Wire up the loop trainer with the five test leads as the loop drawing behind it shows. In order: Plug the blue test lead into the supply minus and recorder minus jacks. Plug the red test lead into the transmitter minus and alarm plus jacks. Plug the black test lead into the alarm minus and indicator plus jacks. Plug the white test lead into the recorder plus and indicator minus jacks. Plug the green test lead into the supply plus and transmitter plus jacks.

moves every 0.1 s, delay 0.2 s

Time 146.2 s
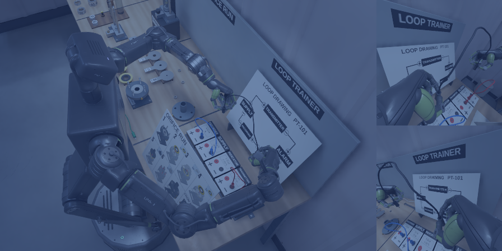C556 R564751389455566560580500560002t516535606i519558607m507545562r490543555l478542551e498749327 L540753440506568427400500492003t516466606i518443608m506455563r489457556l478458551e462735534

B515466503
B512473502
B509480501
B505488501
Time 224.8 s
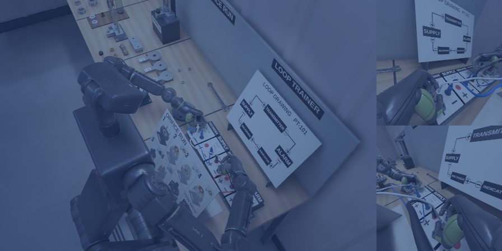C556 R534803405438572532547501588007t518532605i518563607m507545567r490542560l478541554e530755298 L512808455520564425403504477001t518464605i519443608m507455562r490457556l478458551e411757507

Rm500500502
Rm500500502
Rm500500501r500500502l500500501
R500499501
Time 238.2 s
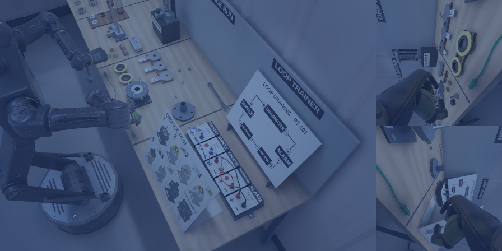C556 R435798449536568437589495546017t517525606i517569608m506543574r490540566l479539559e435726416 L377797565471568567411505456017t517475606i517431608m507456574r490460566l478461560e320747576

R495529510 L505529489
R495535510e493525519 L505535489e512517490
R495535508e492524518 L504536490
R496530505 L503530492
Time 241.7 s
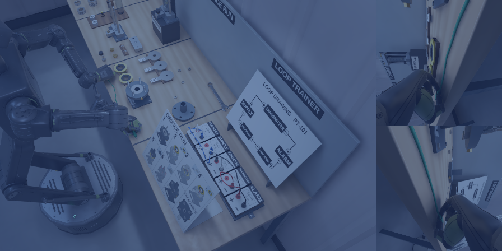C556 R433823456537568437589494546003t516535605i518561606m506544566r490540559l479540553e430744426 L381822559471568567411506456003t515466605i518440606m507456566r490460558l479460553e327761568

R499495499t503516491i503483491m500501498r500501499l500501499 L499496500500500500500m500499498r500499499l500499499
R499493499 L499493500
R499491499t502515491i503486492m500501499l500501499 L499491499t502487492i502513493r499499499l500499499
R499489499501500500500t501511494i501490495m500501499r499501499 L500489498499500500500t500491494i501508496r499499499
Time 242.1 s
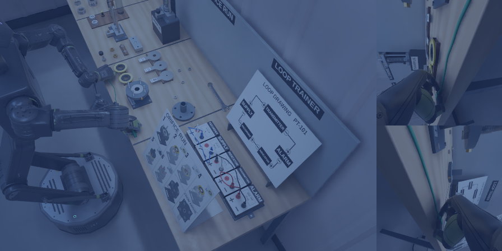C556 R433822456537569437589494546003t517534606i518560607m506544563r490541557l478541552e430744426 L382822559471568567411506456003t517466606i519441606m507456563r490459557l478459552e327760568

R498483500502499501500t500507496i500493497e504486497 L500483496498500499500t500495496i501504498
R498477502503499502500r500501499e505481496 L501476495497501499500r500499499
R499472503505499505500t500507496i501494497 L504471494494501498500r500499500
R500468504508498507500t500509496i501492497m500500501 L506469494490502498500t499493497i501508498e496482509
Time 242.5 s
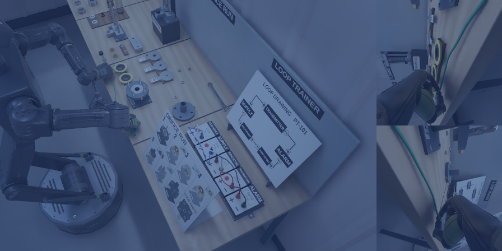C556 R433818456537570439589494546003t518534606i518558607m506545562r490542556l478542551e432740425 L382817559472570566411506456003t518466606i519442606m507455562r490458556l478458551e326758570

R501467503510497509500 L508469492487503497500e493480511
R503468504512496510500 L509470492485503496500e490481510
R504469504514496511500 L510470492483503496500
R505469504515496512500 L511471492482503496500
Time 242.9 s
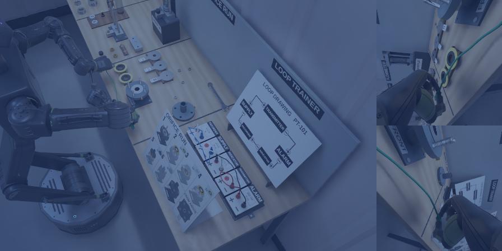C556 R432805458531579448588497548003t517534606i518558607m506545562r490543556l478542551e435730417 L384805556476579557409503458003t517466606i518442607m507455562r490457556l478458551e324751573

R505469504515496513500 L512471492482504495500
R504469504514496512500e494483458 L512472492482504495500
R504469504514495512500e491485460 L511472492482503496500
R505469505515495512500e489489460 L511472492482503496500
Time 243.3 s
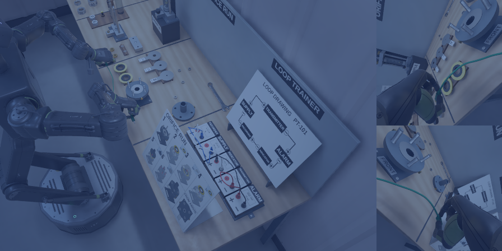C556 R434793461518593467585502553003t517534606i518558608m506545563r490543556l478542551e435720398 L390793552484592535407499462003t517466606i518442608m507455562r490457556l478458551e318744577

R505470505515496512500e489493462 L511472492482504495500
R506471505515496512500t500510494i502492495e488496467 L512473492481503495500
R506471505514496512500t500509495i502492496 L513474492482503495500
R506472506514496512500 L513476490482504496500
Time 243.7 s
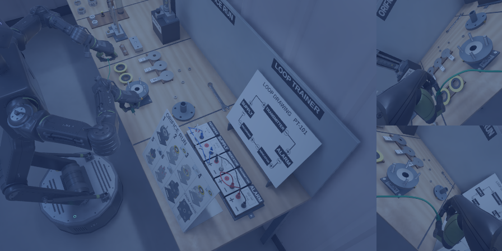C556 R435780464502599488580506560003t517534606i518558608m506545563r490543556l478542551e431715381 L395782547492599509405496468003t517466606i518442608m507455562r490457556l478458551e314739579

R506470507515496512500 L513475490482504495500
R506472507515496512500 L513476491482503495500
R506472507515496512500 L513476491482503496500
R506472507515495512500 L513476490481504496500
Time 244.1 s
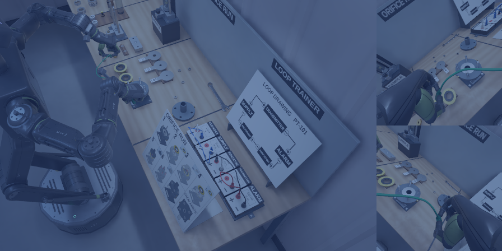C556 R438768468484598509575507566003t516534606i519558608m506545563r490543556l478542551e426714370 L402771542499598482403495475003t517466606i518442608m507455562r490457556l478458551e312737580

R506472507515495512500 L513476490481504495500i502508496
R505473507514496512500 L513477490482503495500
R505473507514496512500 L513477490482503495500
R505473507514496512500 L513477490482503496500e509503498
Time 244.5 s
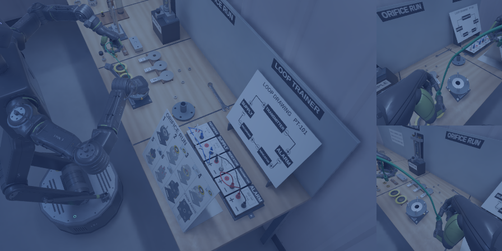C556 R440756472465589528569505572003t516534606i519558608m506545563r490543556l478542551e424716366 L408761537504590456402495481003t517466606i519442608m507455562r490457556l478458551e313737580

R505476507513496511500 L512479490484503496500
R503479506512496510500 L510482492486503496500
R502485504508498507500 L507488494490502497500
R500491502505499504500e501500502 L503492496494501499500
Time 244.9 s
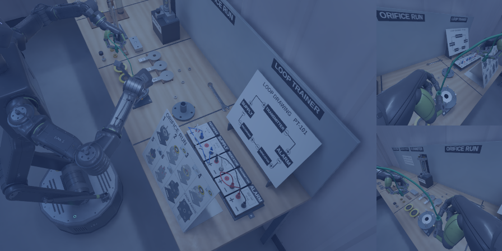C556 R442744476448575542565502576003t516534606i519558608m506545563r490543556l478542551e425719366 L414751532507575434401498487003t517466606i520442608m507455562r490457556l478458551e317739579

R498495501 L500496498497500499500
R499497500501500501500 L499498499
hold
hold
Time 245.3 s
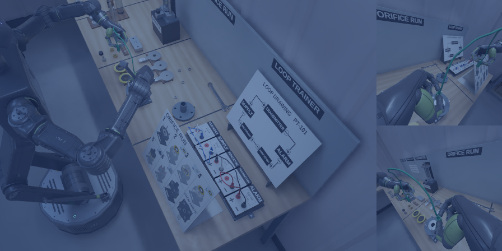C556 R443740478442567547563500578003t516534606i519558608m506545563r490543556l478542551e425719367 L417747530508567427401499489003t517466606i520442608m507455562r490457556l478458551e319741578

hold
hold
R498499500
hold
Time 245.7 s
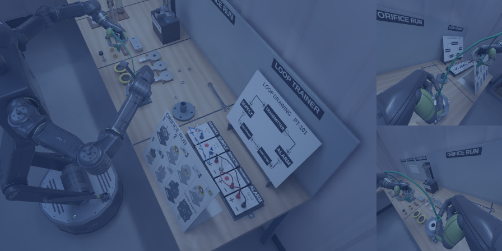C556 R443740478442566547563500578003t516534606i519558608m506545563r490543556l478542551e425719367 L417747530508567427401500489003t517466606i520442608m507455562r490457556l478458551e319741578

R498499500
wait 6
B500499500
B502496500
B506489500
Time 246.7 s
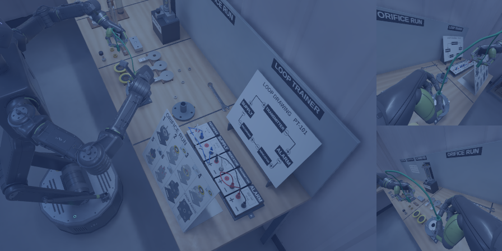C556 R443740478442566547563500578003t516534606i519558608m506545563r490543556l478542551e425719367 L417747530508567427401500489003t517466606i520442608m507455562r490457556l478458551e319741578

B510482500
B514475500
B517469500
B520463500
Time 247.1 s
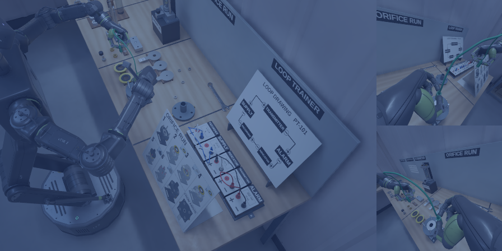C556 R447740475442567547563500578003t516534606i519558608m506545563r490543556l478542551e429719364 L421747528508567426401500489003t517466606i520442608m507455562r490457556l478458551e323741575

B523458500
B526453500
B528449500
B529446500
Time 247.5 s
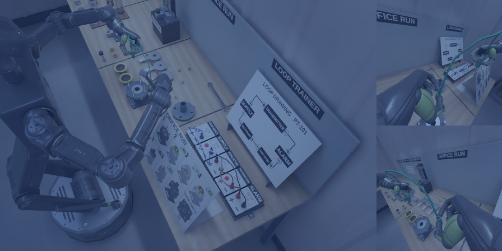C556 R464740465442567547563500578003t516534606i519558608m506545563r490543556l478542551e444719355 L438747517508567427401500489003t517466606i520442608m507455562r490457556l478458551e338741566

B531442500
B533439500
B534438499
B534437499
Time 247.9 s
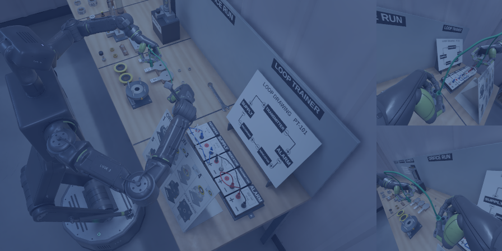C556 R487740450442567547563500578003t516534606i519558608m506545563r490543556l478542551e467719341 L461747502508567426401500489003t517466606i520442608m507455562r490457556l478458551e360741552

B535437500
B534438500
B533439500
B532441500
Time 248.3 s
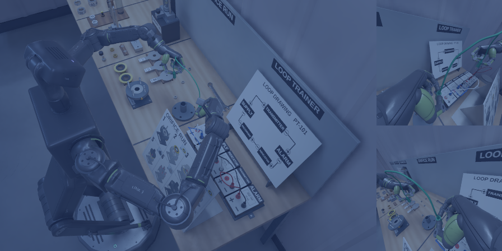C556 R514740433442566547563500578003t516534606i519558608m506545563r490543556l478542551e493719324 L488747485508567427401500489003t517466606i520442608m507455562r490457556l478458551e387741535

B530444500
B528448500
B526452500
B524457500
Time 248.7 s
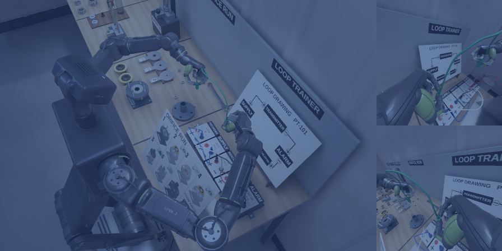C556 R538740417442566547563500578003t516534606i519558608m506545563r490543556l478542551e517719308 L513747469508568427401499489003t517466606i520442608m507455562r490457556l478458551e411741519

B521462500
B518467500
B514474500
B511481500
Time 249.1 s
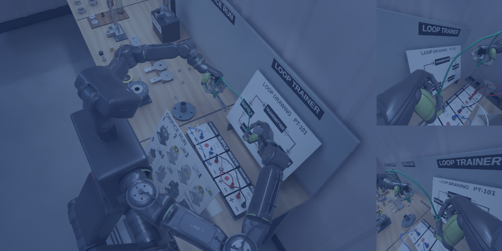C556 R556740406442566547563500578003t516534606i519558608m506545563r490543556l478542551e536719296 L530747458508567427401500489003t517466606i520442608m507455562r490457556l478458551e430741508

B507487500
B503494500
hold
hold
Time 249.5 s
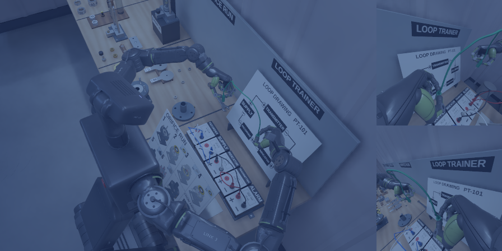C556 R563740402442566547563500578003t516534606i519558608m506545563r490543556l478542551e545719291 L538747454508567427401499489003t517466606i520442608m507455562r490457556l478458551e438741502

hold
hold
hold
hold
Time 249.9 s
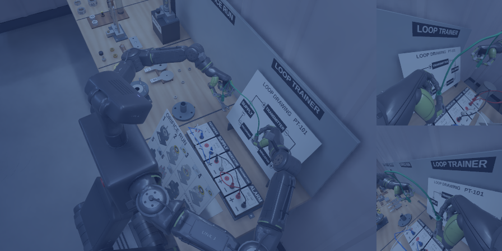C556 R562740402442567547563500578003t516534606i519558608m506545563r490543556l478542551e545719291 L537747454508567426401500489003t517466606i520442608m507455562r490457556l478458551e439741502

hold
hold
Li501508495
hold
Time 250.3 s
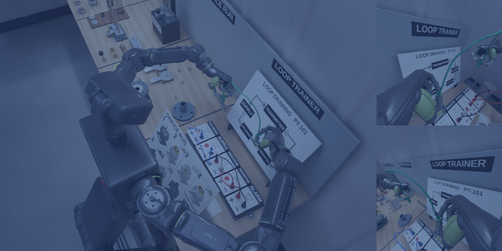C556 R563740402442566547563500578003t516534606i519558608m506545563r490543556l478542551e545719291 L537747454508567427401500489003t517466606i520442608m507455562r490457556l478458551e439741502

hold
hold
hold
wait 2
R498504500 L498503498500501500500
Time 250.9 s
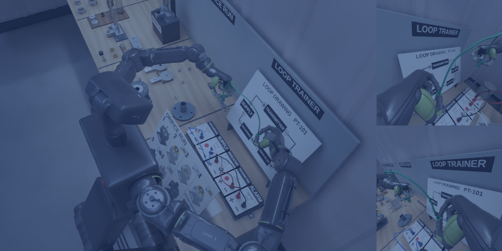C556 R563740402442566547563500578003t516534606i519558608m506545563r490543556l478542551e545719291 L537747454508567427401500489003t517466606i520442607m507455562r490457556l478458551e439741502

R498511500t502511494i501490494 L498509496t501490495i501510493
R497522500500499500500 L498517494500503500500i501511493
R496532500t502512494i501489494 L497525491501504500500t501488495i502512493
R495541500499499499500 L497532489501505501500t501488494i502512493
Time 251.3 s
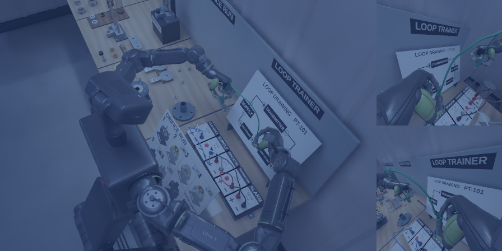C556 R563743402442566547563500578003t516534606i519558607m506545563r490543556l478542551e545720290 L537750453507567427400500490003t517466606i519442607m507455562r490457556l478458551e439742502

R495546500499498499500 L496536488501506501500
R494547501e501516503 L496538488501506501500i494508495
R494547501499499500500e502516506 L496538487501505500500
R494546500499499499500t502515492i503486492e501517505 L496537488501505500500
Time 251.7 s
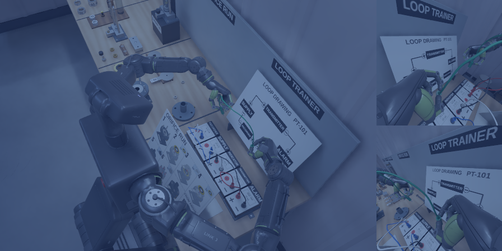C556 R561762402441567545560500580003t517534606i518558608m506545563r490543556l478542551e545727290 L536764448500568427400498499000t514464605i527445607m507455562r490457556l478458551e439748500

R493545499499499499500t501513493i502488493e501518506 L495537489501504500500t505490495i499512492
R492541499e500518505 L493536489500503500500
R491537498e499515503 L491534490500502500500
R489532496 L491530492
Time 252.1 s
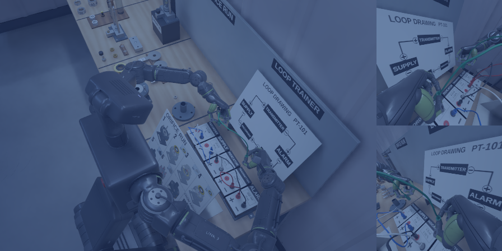C556 R558782402440568543559501581003t516534606i518558608m506545563r490543556l478542551e545734292 L534781443494569428400498506002t515466607i519443608m507455562r490457556l478458551e439755497

R487528495 L490527492
R485521494 L488520492t501487493i502511493
R483515492 L486514492
R481510490 L485509493
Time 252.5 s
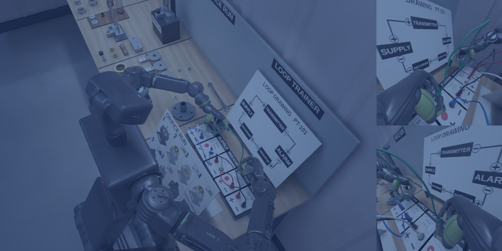C556 R553796400440568543559501581003t516534606i518558608m506545563r490543556l478542551e544740292 L530794440493569428400498507003t517467607i519443607m507455562r490457556l478458551e436761495

R480507490 L485506493
R482505491500499500500 L487504493e492498502
R484504492t503513494i502488494 L488503494
R488503494 L492502496
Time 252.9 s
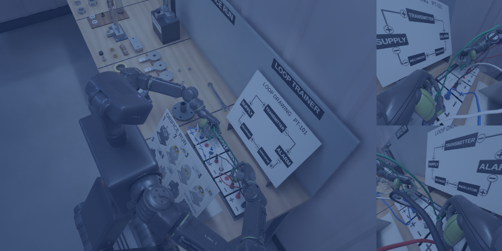C556 R546800396440568543559501581003t516534606i518558608m506545563r490543556l478542551e541741288 L524798436494569428400498507003t517467607i518443607m507455562r490457556l478458551e432762495

R492502496 L494501497
hold
hold
hold
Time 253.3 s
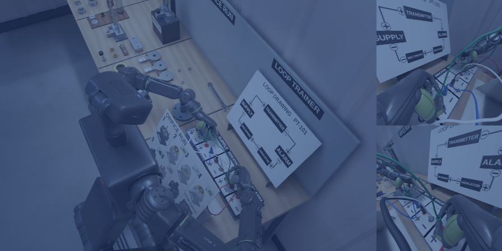C556 R541802394440568543558501581003t517535607i518558608m506545563r490543556l478542551e539741285 L521800435494569428400498507003t517467607i519443607m507455562r490457556l478458551e429762495

hold
hold
hold
hold
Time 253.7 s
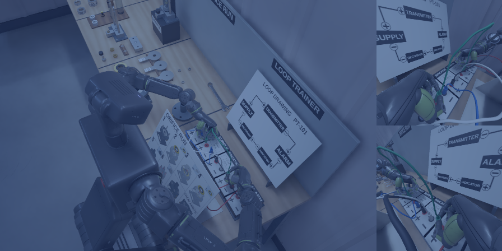C556 R542802394440568543558501581003t517535607i518558608m506545563r490543556l478542551e539741285 L522800435493569428400498507003t517467607i519443607m507455562r490457556l478458551e429762495

hold
hold
hold
hold
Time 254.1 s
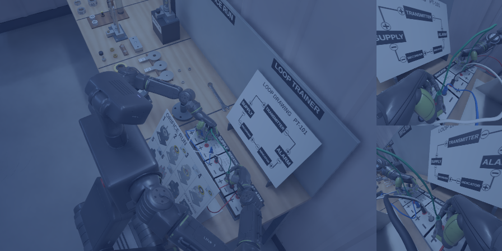C556 R542802394440568543558501581003t517535607i518558608m506545563r490543556l478542551e539741285 L522800435493569428400498507003t517467607i519443607m507455562r490457556l478458551e429762495

hold
hold
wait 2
R498500500499500499500 L499501500
R498501499 L499503499500499499500
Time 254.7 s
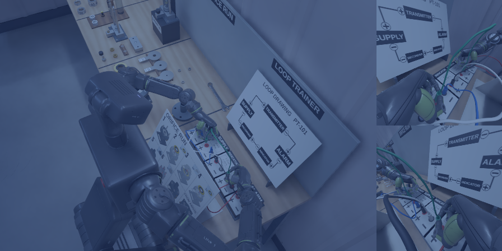C556 R542802394440568543558501581003t517535607i518558608m506545563r490543556l478542551e539741285 L522800435493569428400498507003t517467607i519443607m507455562r490457556l478458551e429762495

R499502499498500499500 L500504498
R499503499497500498500 L500505498500498499500
R498503500497500498500 L500506499499498498500
R498503500498500498500 L500506499
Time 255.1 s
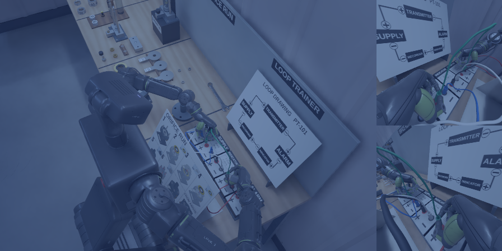C556 R541802394440569541558502581003t517535607i518558608m506545563r490543556l478542551e540741286 L522801435495569428400498506003t517467607i519443607m507455562r490457556l478458551e429762495

R499504500 L500505500500499499500
R499504499 L499504500
R499503499 L499503500
R499503500t502514492i503487492 L499504500t502484491i503514492
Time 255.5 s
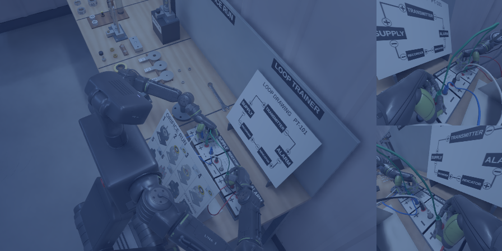C556 R541804394442572539558503581003t517534607i518558608m506545563r490543556l478542551e541740287 L522804434497569428400500504003t517467607i519443607m507455562r490457556l478458551e428764494

Rt502517490i503484490 Lt502481489i503516491
Rt502519488i504482489 Lt503479487i504518489
Rt503522486i505480487 Lt503477485i505520486
Rt503524484i505479485 Lt503474483i505522484
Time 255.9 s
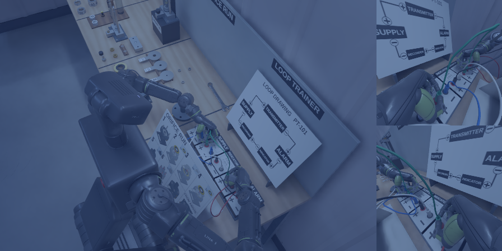C556 R541805394443572539558503581003t518534607i518558608m506545563r490543556l478542551e541740287 L522804434498569428400501503003t518466607i518443608m507455562r490457556l478458551e428764494

Rt504526481i506477482 Lt504473482i506523483
hold
hold
hold
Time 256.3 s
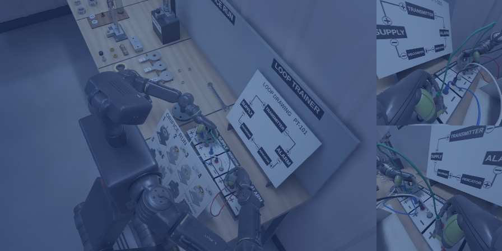C556 R541805394443572539558503581003t518535607i518558608m506545563r490543556l478542551e541740287 L522805434498569428400501503002t518466607i518443608m507455562r490457556l478458551e428764494

hold
hold
hold
hold
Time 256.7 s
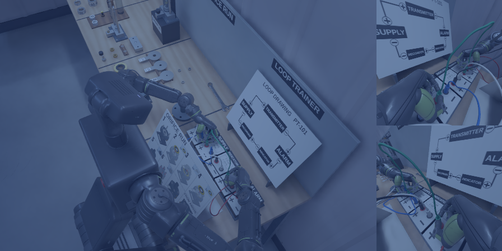C556 R541806394443572539558502581002t519535607i518558608m506545563r490543556l478542551e541740287 L522805434498569428400501503002t518466607i518443608m507455562r490457556l478458551e428764494

hold
hold
R498497499e502495501 L498498499
R498495498e502494501 L498496499
R497495498e500497499 L497495499t503475482i505523483
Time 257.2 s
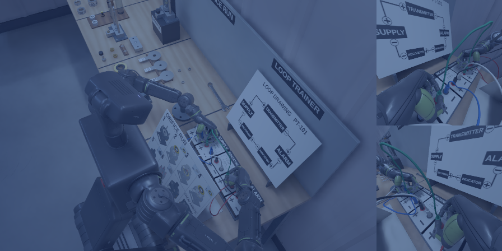C556 R541806394443572539558502581002t519535607i518558608m506545563r490543556l478542551e541740287 L522805434498569428400501503002t518466608i518443608m507455562r490457556l478458551e428764494

R497498497t502525483i505477484 L495497499t502479486i504520487m500499499r500499499l500500499
R498500498t501521486i504481487m500500499r499501499 L496500500t502483489i504516490
R499501499t500517490i503484491m500501498l500501499 L498502500t501486492i502513493
R499502500t500514492i503487493m500500499l500500499 L499504500t502483490i503515491
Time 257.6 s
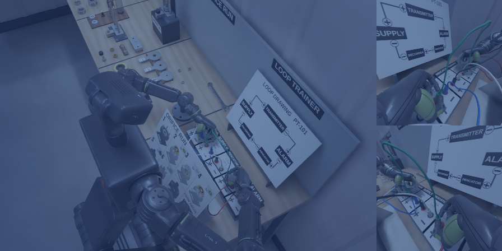C556 R541805393442572539558503581002t520535607i518558608m506545563r490543556l478542551e541739286 L522803434498569428400500504002t518466608i519443608m507455562r490457556l478458551e427764494

R499503500t500515491i502486491 L499504500t502481489i504518489m500501501l501500501
R499503500t500518490i503483490l501499501 L499504500t502479487i503520487r500500501
R499503500t501520487i504481488m500500501r500500501 Lt503477484i505522484
Rt501523486i503479486 Lt503475483i506523482
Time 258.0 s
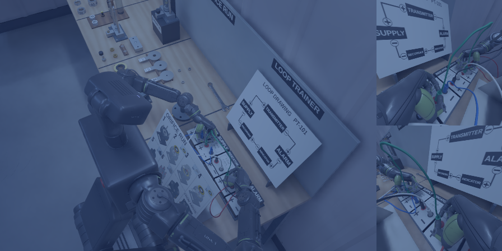C556 R541805393443572539558502581002t519535607i518558608m506546561r489543555l478542550e541739286 L521804434498569428400501504002t518466607i519442609m507454562r490456555l478458550e427764494

Rt502525484i504478484 Lt502475482i506524481
Rt502527481i505476482 Lt501477485i505523483
L499501500t502475483i506524481
L499502500
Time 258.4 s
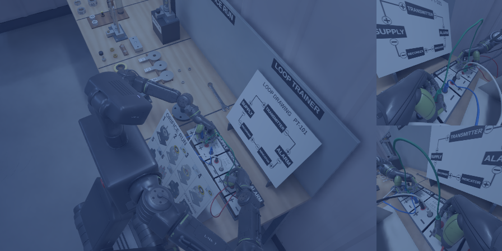C556 R541805393442572539558503581002t519535607i519558608m506546562r490543556l478542551e541739286 L521805434498569428400500504000t520464606i518443609m507455562r490456556l478458551e427764494

hold
hold
hold
hold
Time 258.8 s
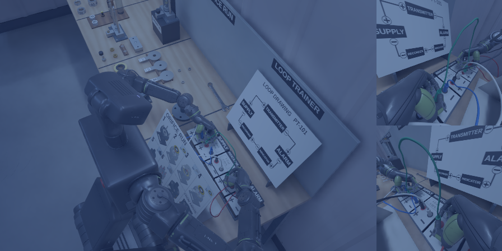C556 R541805393442572539558503581002t519535607i519558608m506546562r490543556l478542551e541739286 L521805434498569428400501504000t520464606i518442609m507455562r490456556l478458551e427765494

hold
R498500500 L499499500
R498497500 L499497500
R501497501 L500496495
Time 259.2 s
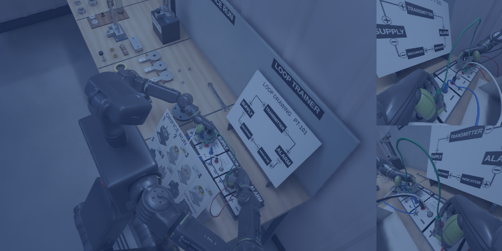C556 R541805393442572539558503581002t519535607i519558608m506546562r490543556l478542551e541739286 L521805434498569428400500504000t520464606i518442609m507455562r490456556l478458551e427765494

R503497503t502525482i505477483 L500496490t501479486i505521484r500500499
R502499502t501521486i504480487m500500499r500500499l500500499 L500499492t500483490i504518488m500499498r500500498l500499499
R500501501t500517489i503484490m500500498r500501498l500501499 L500502497t499487493i503514491
R499503500t500514492i502487493m500500499 L500503499t499488494i503513492m500500499r500500499
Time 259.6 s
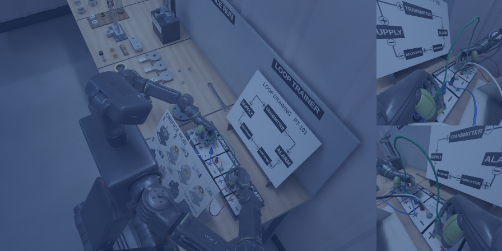C556 R542805394442572539558503581002t519535607i519558609m506546562r490543556l478542551e541739287 L522804432497569428400500504000t520464606i518443609m507455562r490456556l478458551e428765494

R499503500r500501500 L499502500m500500501l500501500
Rt501517490i503485490m500500501r500500501l500499501 L499502502t500486492i503516490r500500501l500501501
Rt501519488i501482488 L499502504t500483490i504518488
Rt502521486i503480486 L499502505t501481488i505520486l501500501
